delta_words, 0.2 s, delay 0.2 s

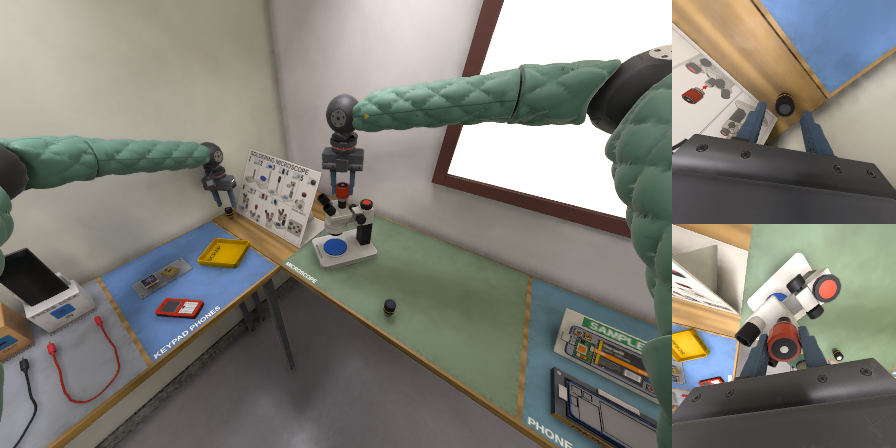R 21 331 599, 0 100 0, 99 0 -12, 40. L -458 505 797, 0 100 0, -100 0 4, 49. Base. Head 0 37. Camera 583, 0 61 79, 100 0 0

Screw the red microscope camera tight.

R down 7 near 1 cw 2 close 6 L near 1 B500500500 E501500
